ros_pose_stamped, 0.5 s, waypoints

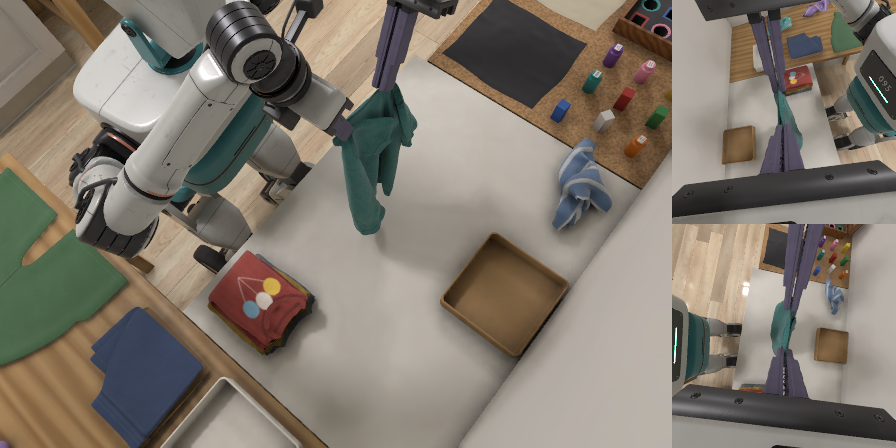R 432 -25 396, 16 29 -94, 98 -16 12, 3. L 448 74 397, 2 -54 -84, -98 15 -12, 3. Base. Camera 692 -330 1065, -26 25 -93, 85 52 -10
right_pose: {position: {x: 0.4323, y: -0.0246, z: 0.3955}, orientation: {x: -0.744, y: -0.647, z: -0.156, w: 0.057}}
right_gripper: {position: 0.0032}
left_pose: {position: {x: 0.4476, y: 0.0740, z: 0.3973}, orientation: {x: 0.612, y: -0.739, z: 0.225, w: 0.172}}
left_gripper: {position: 0.0027}
base: {forward: 0.0000, left: 0.0000, turn_left: 0.000}

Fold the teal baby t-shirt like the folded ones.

right_pose: {position: {x: 0.4261, y: -0.0823, z: 0.4030}, orientation: {x: -0.739, y: -0.653, z: -0.155, w: 0.050}}
right_gripper: {position: 0.0000}
left_pose: {position: {x: 0.4392, y: 0.0163, z: 0.4039}, orientation: {x: 0.616, y: -0.733, z: 0.232, w: 0.172}}
left_gripper: {position: 0.0000}
base: {forward: -0.0001, left: 0.0000, turn_left: 0.000}
